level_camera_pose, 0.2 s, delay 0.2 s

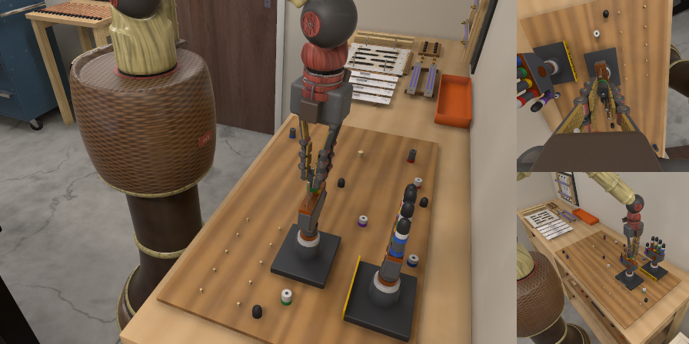R 101 436 603, 0 100 0, -85 -1 53, 17. Base. Camera 693, 0 58 81, 100 0 0
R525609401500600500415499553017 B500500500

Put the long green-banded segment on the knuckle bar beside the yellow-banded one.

R525615401500600500415499553029
